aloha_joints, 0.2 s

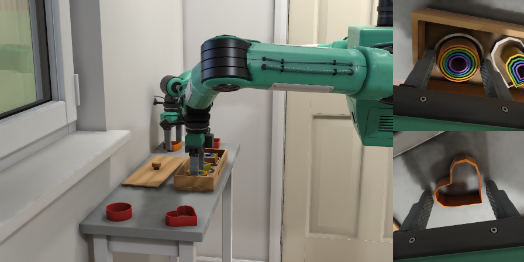R joints 85 35 -97 71 -91 79 -132, 717 -270 22, 0 0 -100, -22 -98 0, 74. L joints 98 27 -114 101 93 -68 72, 562 91 37, 0 0 -100, -1 -100 0, 64. Torso joints 558. Base. Camera 296 1447 484, 19 -96 -23, -98 -19 -1
[1.708, 0.471, -1.986, 1.768, 1.618, -1.195, 1.258, 0.58, 1.476, 0.615, -1.690, 1.231, -1.589, 1.381, -2.296, 0.67, 0.558, 0.000, 0.000, 0.000]

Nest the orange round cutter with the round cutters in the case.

[1.708, 0.471, -1.986, 1.768, 1.619, -1.196, 1.258, 0.62, 1.476, 0.615, -1.690, 1.231, -1.589, 1.382, -2.294, 0.44, 0.558, 0.000, 0.000, 0.000]
